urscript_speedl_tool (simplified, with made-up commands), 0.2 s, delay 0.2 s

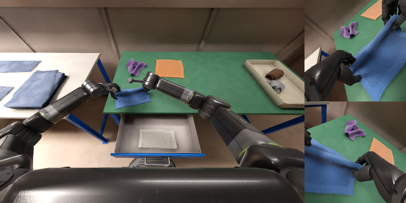R -49 543 470, -14 99 0, -2 0 100, 0, tips 16 45 122, 19 61 125, 4 60 125, -12 54 122, -28 56 109. L -243 564 445, 11 99 3, -15 5 -99, 38, tips 15 -20 124, 21 -73 125, 4 -73 125, -12 -72 121, -27 -74 110. Base. Head 0 54. Camera 1414, 0 82 57, 100 0 0

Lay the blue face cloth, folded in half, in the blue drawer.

right: speedl(in_tool([0.000, 0.000, 0.000, 0.00, 0.00, 0.00]), a=5)
right: rq_move(255)
right: set_thumb([0.000, 0.000, 0.000])
right: set_index([0.000, 0.000, 0.000])
right: set_middle([0.000, 0.000, 0.000])
right: set_ring([0.000, 0.000, 0.000])
right: set_little([0.000, 0.000, 0.000])
left: speedl(in_tool([-0.001, 0.001, 0.012, 0.00, 0.00, 0.00]), a=5)
left: rq_move(159)
left: set_thumb([0.000, 0.000, 0.000])
left: set_index([0.000, 0.000, 0.000])
left: set_middle([0.000, 0.000, 0.000])
left: set_ring([0.000, 0.000, 0.000])
left: set_little([0.000, 0.000, 0.000])
set_base([0.000, 0.000, 0.00])
set_head([0.00, 0.00])
